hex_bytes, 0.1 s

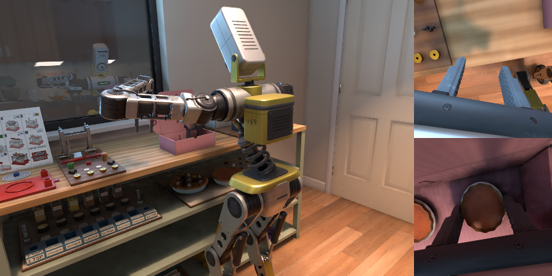R -99 423 1531, -18 95 25, 81 0 59, 59. L -290 278 1197, -16 96 22, 97 11 20, 51. Base. Camera 453, -1 27 96, 100 4 0

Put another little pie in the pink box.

7F57FE82C80080080045F8008008008008008008A6800800800
